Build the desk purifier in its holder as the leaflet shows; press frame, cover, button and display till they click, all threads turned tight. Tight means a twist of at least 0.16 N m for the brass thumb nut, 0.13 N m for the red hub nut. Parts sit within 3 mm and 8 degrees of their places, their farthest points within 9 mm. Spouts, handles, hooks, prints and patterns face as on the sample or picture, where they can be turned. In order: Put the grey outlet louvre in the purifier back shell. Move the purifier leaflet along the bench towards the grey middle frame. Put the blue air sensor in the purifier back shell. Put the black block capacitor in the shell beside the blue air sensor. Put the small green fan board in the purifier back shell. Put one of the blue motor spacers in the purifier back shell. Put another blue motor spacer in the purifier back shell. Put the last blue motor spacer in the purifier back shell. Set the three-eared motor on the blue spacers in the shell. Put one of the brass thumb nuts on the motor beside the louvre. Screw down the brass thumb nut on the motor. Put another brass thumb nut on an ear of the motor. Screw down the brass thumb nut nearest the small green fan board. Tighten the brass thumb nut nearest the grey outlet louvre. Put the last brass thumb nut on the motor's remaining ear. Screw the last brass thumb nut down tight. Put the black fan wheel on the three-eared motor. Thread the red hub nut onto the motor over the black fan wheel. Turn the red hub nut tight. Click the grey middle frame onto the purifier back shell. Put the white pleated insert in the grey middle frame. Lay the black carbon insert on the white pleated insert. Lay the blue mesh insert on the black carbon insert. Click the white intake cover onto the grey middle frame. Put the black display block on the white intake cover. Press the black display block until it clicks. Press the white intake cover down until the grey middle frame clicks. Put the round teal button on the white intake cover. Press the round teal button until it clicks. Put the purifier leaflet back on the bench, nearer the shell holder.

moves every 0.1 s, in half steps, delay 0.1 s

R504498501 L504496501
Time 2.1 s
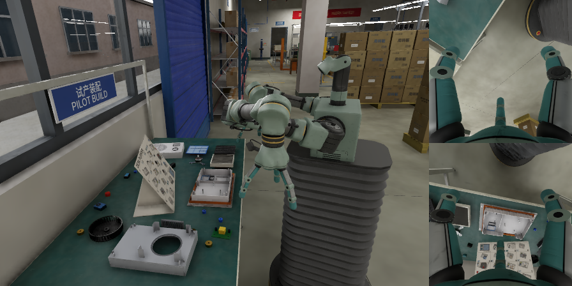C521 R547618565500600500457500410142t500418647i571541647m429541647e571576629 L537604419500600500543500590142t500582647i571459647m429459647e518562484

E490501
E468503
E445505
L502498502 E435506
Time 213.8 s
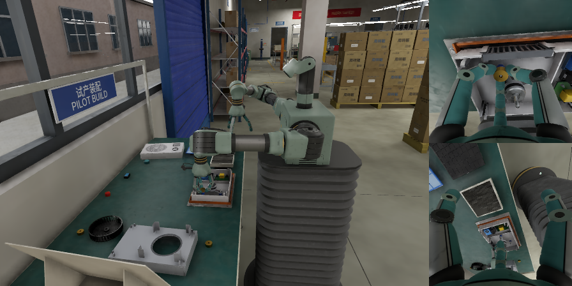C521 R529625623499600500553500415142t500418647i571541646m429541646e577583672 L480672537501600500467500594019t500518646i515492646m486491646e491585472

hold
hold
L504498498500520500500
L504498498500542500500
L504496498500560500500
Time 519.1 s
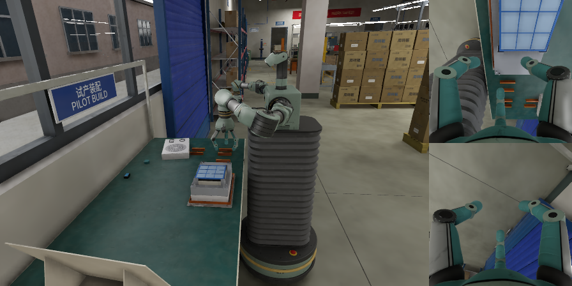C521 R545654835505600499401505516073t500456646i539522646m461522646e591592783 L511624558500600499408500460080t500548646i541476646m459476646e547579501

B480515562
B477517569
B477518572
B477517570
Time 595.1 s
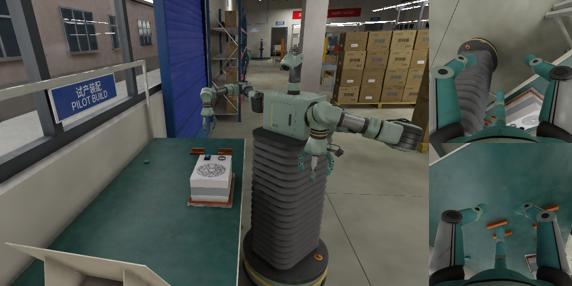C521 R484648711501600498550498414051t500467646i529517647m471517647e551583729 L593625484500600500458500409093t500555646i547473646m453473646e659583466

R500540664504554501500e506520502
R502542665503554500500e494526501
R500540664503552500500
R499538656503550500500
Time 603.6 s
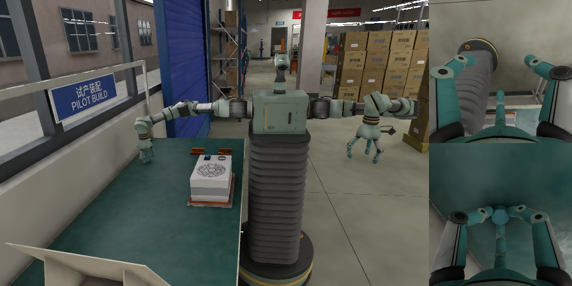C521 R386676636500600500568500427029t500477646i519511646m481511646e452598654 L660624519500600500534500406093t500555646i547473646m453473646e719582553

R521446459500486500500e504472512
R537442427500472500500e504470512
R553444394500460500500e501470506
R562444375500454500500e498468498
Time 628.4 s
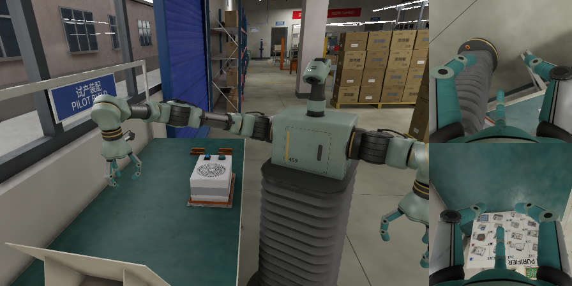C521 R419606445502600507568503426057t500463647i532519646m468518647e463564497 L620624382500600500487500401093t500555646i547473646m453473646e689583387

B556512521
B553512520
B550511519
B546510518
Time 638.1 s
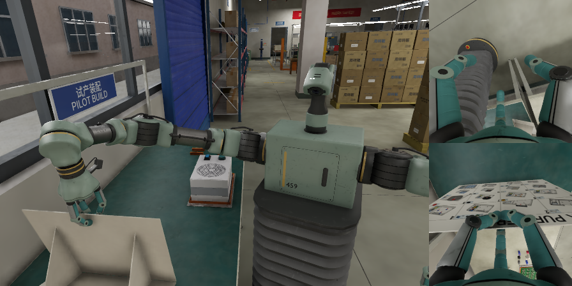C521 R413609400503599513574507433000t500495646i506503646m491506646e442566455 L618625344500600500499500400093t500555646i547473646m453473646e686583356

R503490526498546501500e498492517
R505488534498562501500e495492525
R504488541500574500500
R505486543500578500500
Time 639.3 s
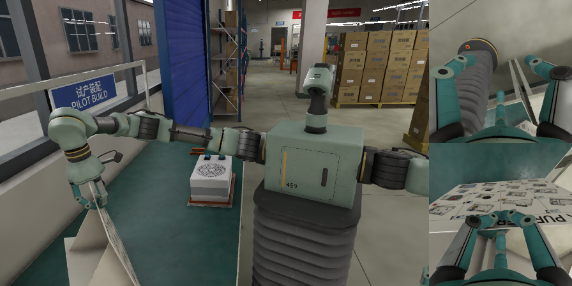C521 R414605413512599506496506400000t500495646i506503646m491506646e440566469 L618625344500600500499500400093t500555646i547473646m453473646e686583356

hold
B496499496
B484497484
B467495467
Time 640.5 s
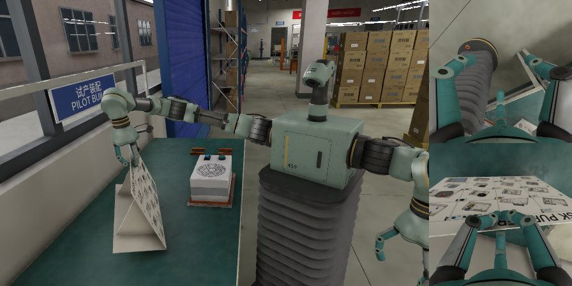C521 R422605476513599503475506403000t500495646i506504646m491506646e457566524 L607624367499600500478500402093t500555646i547473646m453473646e674583363

B466471452
B460466445
B460467446
Rt500512493m513486492 B468473457
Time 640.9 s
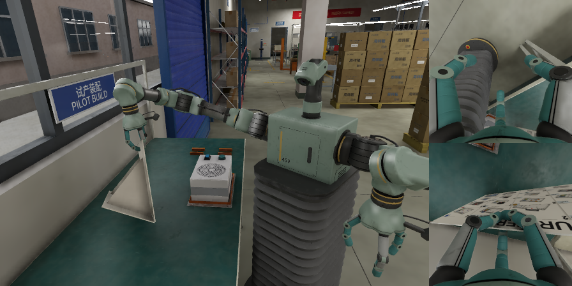C521 R422600514512599499463504407000t500497645i507504646m495510643e463565555 L591624383499600500465500406093t500555646i547473646m453473646e660582369

B481484474
Rm513483492
hold
hold
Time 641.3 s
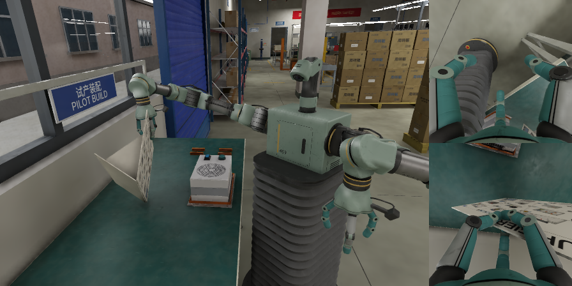C521 R424601536510599494457499410001t500496646i506504646m496513643e470566579 L584624393500600500459500409093t500555646i547473646m453473646e650583376

hold
hold
hold
hold
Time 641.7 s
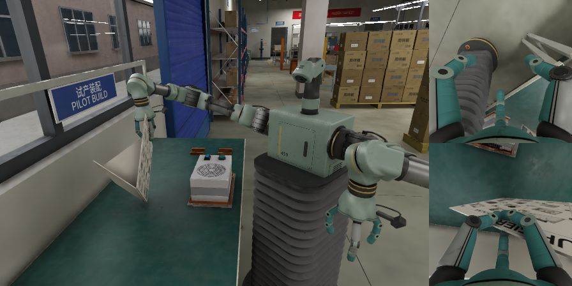C521 R424601533510599497458502409001t500495646i506503646m495512643e469565577 L585625391499600500460500409093t500555646i547473646m453473646e650583375

hold
hold
hold
hold
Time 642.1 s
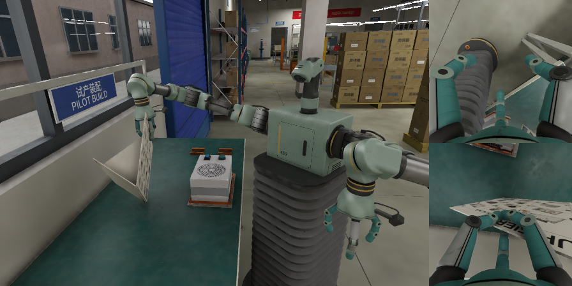C521 R424601534510599496458501409001t500495646i506503646m496512643e469565577 L585625392499600500459500409093t500555646i547473646m453473646e650583376

hold
hold
R501510521501500498500
R506522538502500497500 L496498502
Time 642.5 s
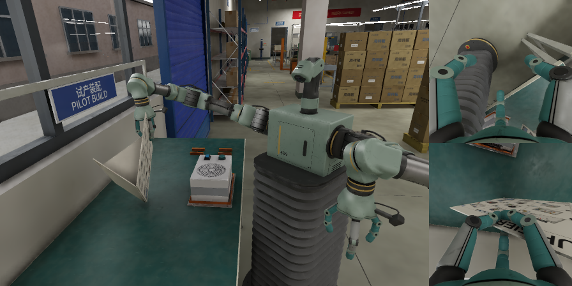C521 R424601534510599496458501409001t500495646i506503646m496512643e469565577 L585625392499600500460500409093t500555646i547473646m453473646e650583375

R514536560505500497500
R521552573509502492500
R523564577513502490500
R518574571
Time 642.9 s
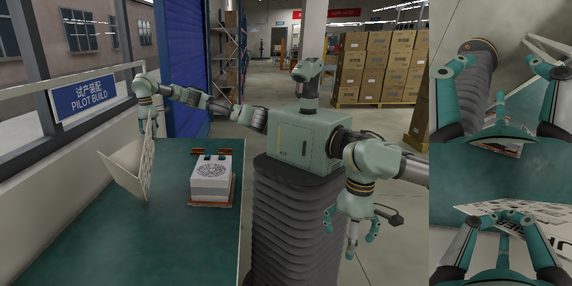C521 R426602541509599494458498409001t500496646i506503646m496514643e472568585 L584625391499600500460500409093t500555646i547473646m453473646e650583376

R507580552
R495588532
R480588515
R466590504523504487500
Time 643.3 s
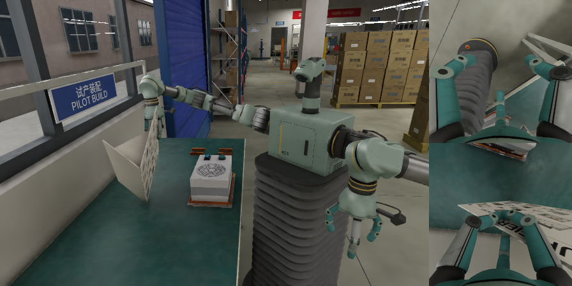C521 R429606549507599491459494409002t500496646i506504646m495516643e475573593 L586624392499600500459500409093t500555646i547473646m453473646e650583375

R487504497500500497500 B500500500
R495490493
hold
Rm516484489
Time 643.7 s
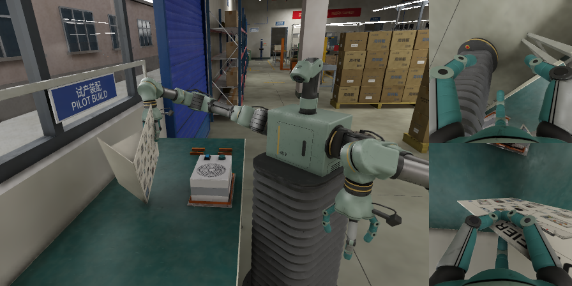C521 R426608549505599489458492410001t500495646i505504645m492511645e476574595 L583625392500600500459500409093t500555646i547473646m453473646e649583375

hold
R513492503
R506488499
R501484496
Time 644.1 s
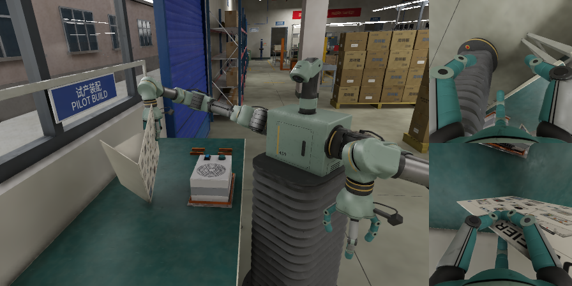C521 R427607549507599490459494409000t500495646i506504645m493510645e476573594 L584624392499600500459500409093t500555646i547473646m453473646e651583376

R499480494
R501478496
R502476497
R504476498
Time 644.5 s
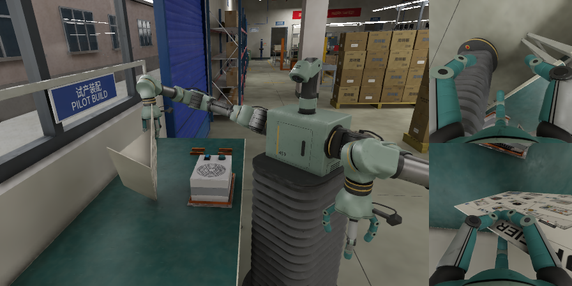C521 R427604548508599491459495409000t500495646i506503646m494510645e475572593 L583625392500600500459500409093t500555646i547473646m453473646e650583376

R502476497
R504476495
R502478494
R502478494
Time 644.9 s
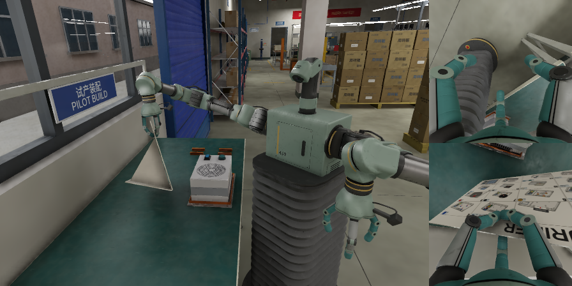C521 R427601548508599491459495409000t500495646i507502646m494510646e475569592 L584625392500600500459500409093t500555646i547473646m453473646e650583376

R501476496m515486488
R502476497499500502500e500478490
R502476497
R504476495
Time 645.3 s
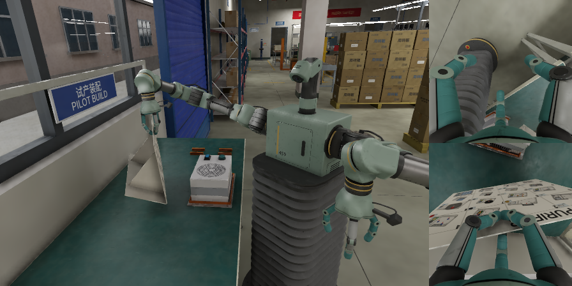C521 R427598547508599491459495409000t500495646i506503646m493509646e475567590 L584625392500600500459500409093t500555646i547473646m453473646e650583376

R502474494
R502478497
R501484498
hold
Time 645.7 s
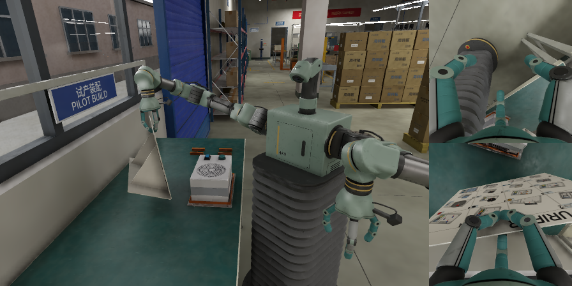C521 R427595546507599491459495409000t500495646i506503646m493509646e475564589 L584625392500600500459500409093t500555646i547473646m453473646e650583376

hold
hold
hold
hold
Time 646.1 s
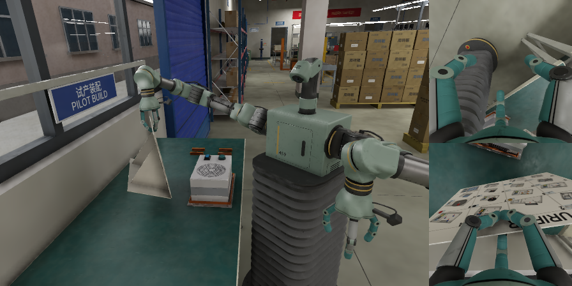C521 R427594546507599491459495409000t500495646i506503646m493509646e475564589 L584625392500600500459500409093t500555646i547473646m453473646e650583376

hold
hold
hold
hold
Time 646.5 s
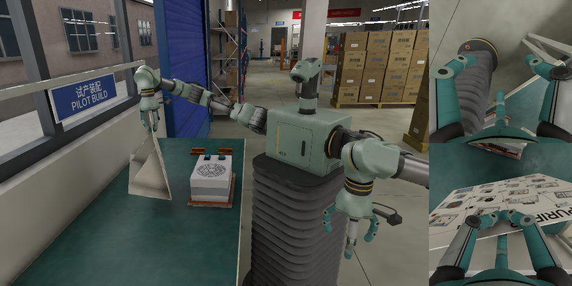C521 R427594546507599491459495409000t500495646i506503646m493509646e475564589 L584625392500600500459500409093t500555646i547473646m453473646e650583376

hold
hold
hold
hold
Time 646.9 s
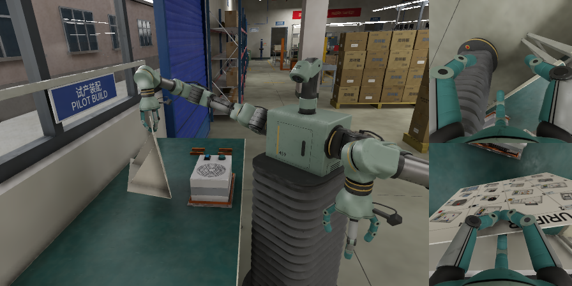C521 R427594546507599491459495409000t500495646i506503646m493509646e475564589 L584625392500600500459500409093t500555646i547473646m453473646e650583376

hold
hold
R511506509500504500500
R519518518500506500500
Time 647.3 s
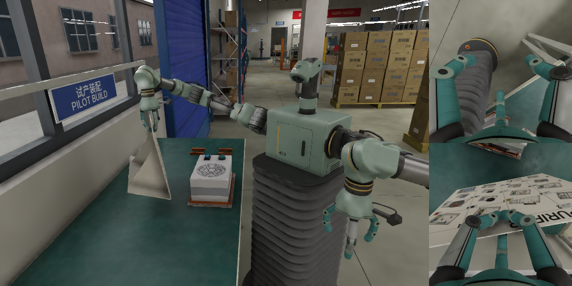C521 R427594546507599491459495409000t500495646i506503646m493509646e475564589 L584625392500600500459500409093t500555646i547473646m453473646e650583376

R526530526500510500500
R529536531500510500500
R528538532500512500500
R529540531500512500500
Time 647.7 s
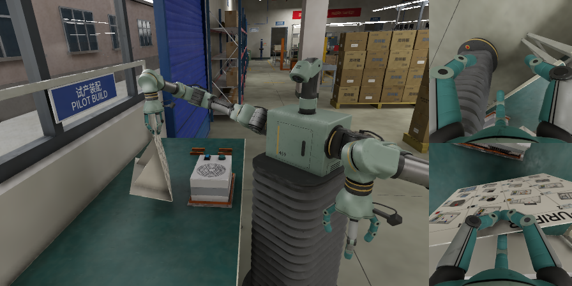C521 R430600550507599491454495411000t500495646i506503646m493509646e477568594 L584625392500600500459500409093t500555646i547473646m453473646e650583376

R528540530500512500500
R527538527499510502500
R521532522
R514528514500504500500
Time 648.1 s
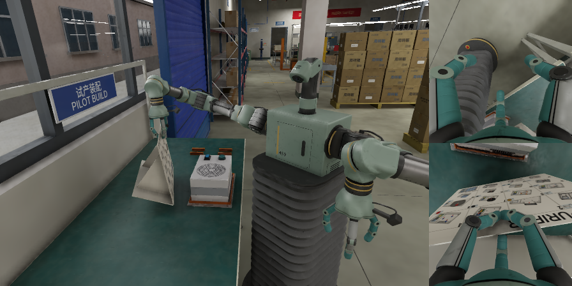C521 R434607554506599490448495414000t500495646i506503646m493509646e480575601 L584625392500600500459500409093t500555646i547473646m453473646e650583376

R508524506
R504522501
R504522501
R504522501
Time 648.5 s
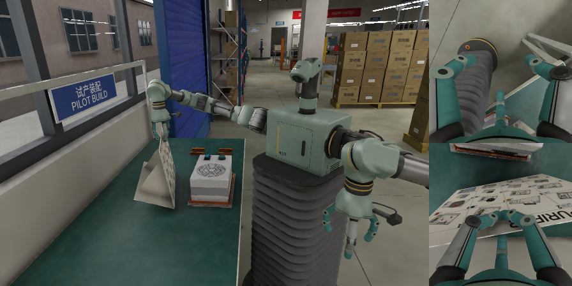C521 R435611556506599491447495415000t500495646i506503646m493509646e481578604 L584625392500600500459500409093t500555646i547473646m453473646e650583376

R502522501
R499522502499500502500
R488516498
R480512497
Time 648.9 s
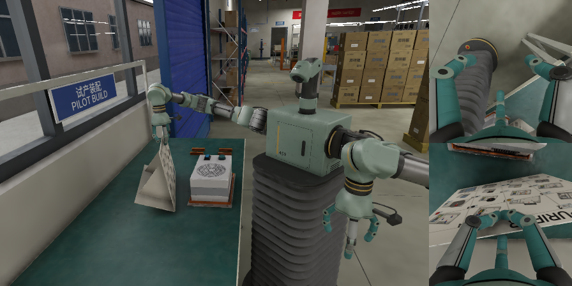C521 R435615556506599490447495415000t500495646i506503646m493509646e482580604 L584625392500600500459500409093t500555646i547473646m453473646e650583376

R471506495499500502500
R467504494
R465504495499500504500
R464504497
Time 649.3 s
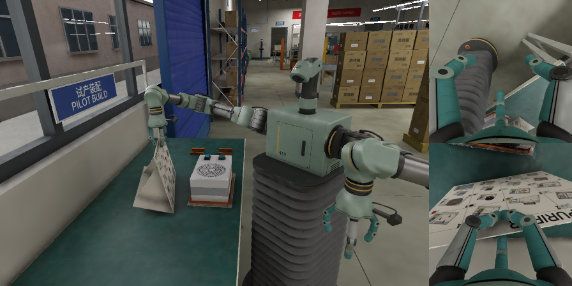C521 R430617555506599490447494415000t500495646i507503646m493509646e480580602 L584625392500600500459500409093t500555646i547473646m453473646e650583376

R467508497t500513493i485492490m513488490e486488479
R467508497t500510494i487494492m510489492
R467510497500500503500t500511494m512489492
R467512497t500513493i485493490m514488490
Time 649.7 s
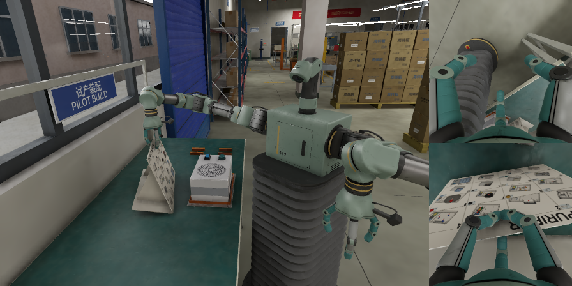C521 R424619554504599490447494415000t500495646i507502646m492509646e478578599 L584625392500600500459500409093t500555646i547473646m453473646e650583376

R467512497499500504500t500511494i486494492m512489491
R467514497t500513493i485492490m514487489
R468514495t500514492i483492489m516486488
R470516496t500515491i482491488m517486487
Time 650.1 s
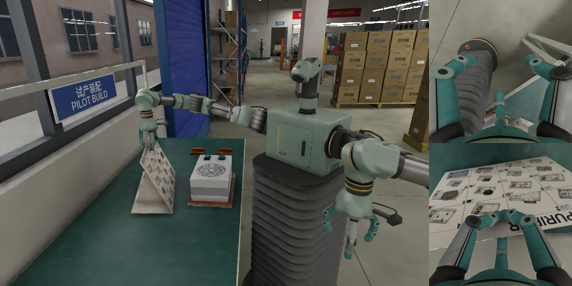C521 R418621553503599490448493415001t500495646i507502645m492510647e476577595 L584625392500600500459500409093t500555646i547473646m453473646e650583376

R470516496500500503500
R471516498
R481510498
hold
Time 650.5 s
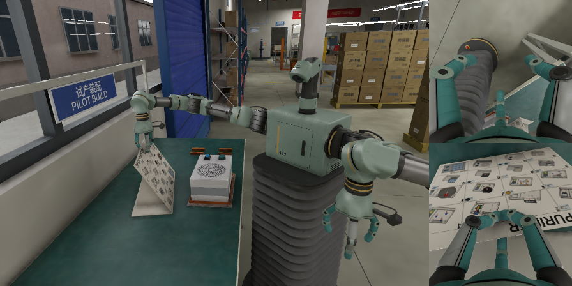C521 R412624553502599490448492415001t500495646i507502645m491510647e473577591 L584625392500600500459500409093t500555646i547473646m453473646e650583376

R500500500m518485486
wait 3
Rt500511493i485493490m516487488
Rt500497498i499501497m503494495
Rt500481501i514510501m488503499
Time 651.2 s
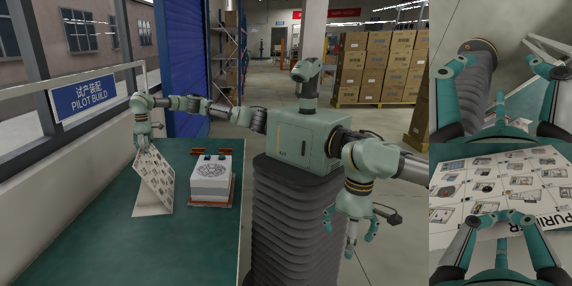C521 R412624552502599490448492415001t500494646i507502645m490510647e472577590 L584625392500600500459500409093t500555646i547473646m453473646e650583376

Rt500479501i520513502m483506500
Rt500480501i520513502m482507500
Ri511507501m490505500
R503496500499500502500t500495500m496502500
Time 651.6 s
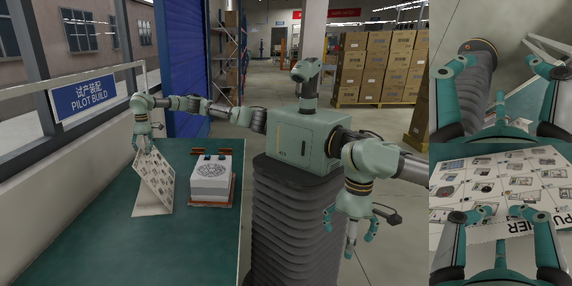C521 R411624552502599490448492415037t500474647i523513646m476514646e473577590 L584625392500600500459500409093t500555646i547473646m453473646e650583376

hold
hold
Rm501500500
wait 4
R502494501
hold
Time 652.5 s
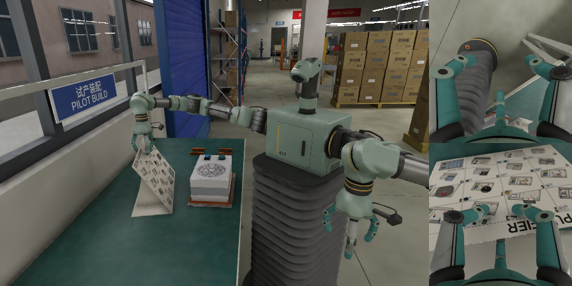C521 R411624552501599489448492415046t500469647i527516646m473516646e473577591 L584625392500600500459500409093t500555646i547473646m453473646e650583376

hold
R503496500
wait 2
R496480499
R490464500
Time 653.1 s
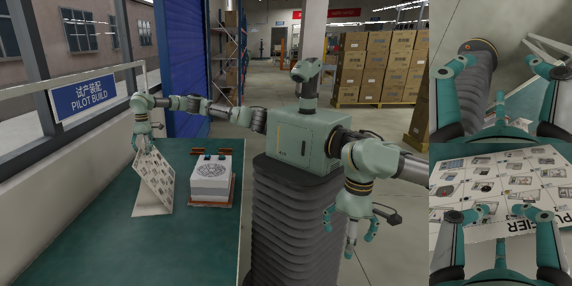C521 R411624552501599489448492415046t500469647i527516646m473516646e473577590 L584625392500600500459500409093t500555646i547473646m453473646e650583376

R484444498
R483436496t500495500i504502500m496502500
R487430497t500488500i510506500m490506500
R496422499m490505500
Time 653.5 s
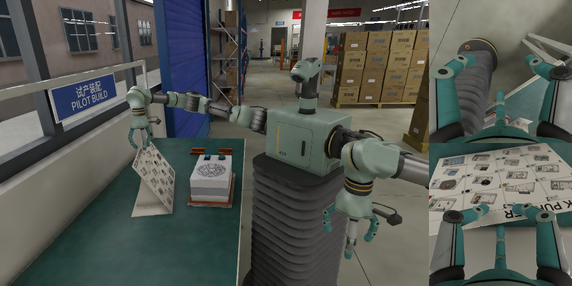C521 R408616552502599489448491415050t500466647i529517647m471517646e471573586 L584625392500600500459500409093t500555646i547473646m453473646e650583376

R516406502
R535392505
R542398505
R537416504
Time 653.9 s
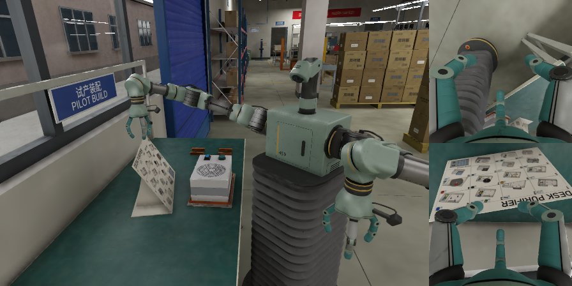C521 R410601552501599489448491415069t500457647i537521647m463521646e472566583 L584625392500600500459500409093t500555646i547473646m453473646e650583376

R525448504
hold
R504490501
hold
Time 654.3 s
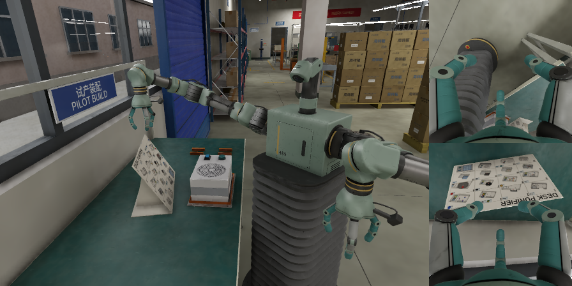C521 R414593553501599489448491415069t500457647i537522646m463521646e474560584 L584625392500600500459500409093t500555646i547473646m453473646e650583376

hold
hold
hold
hold
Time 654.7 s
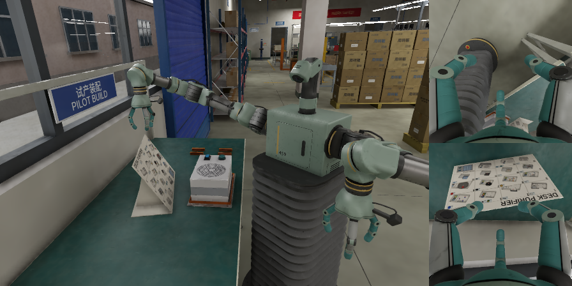C521 R414593553501599489448492415069t500457647i537522646m463521646e474560584 L584625392500600500459500409093t500555646i547473646m453473646e650583376

hold
hold
hold
hold
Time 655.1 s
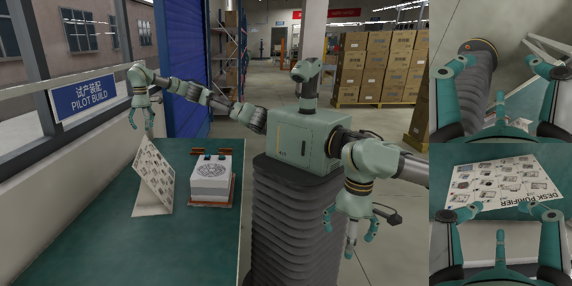C521 R414593553501599489448492415069t500457647i537522646m463521646e474560584 L584625392500600500459500409093t500555646i547473646m453473646e650583376

done
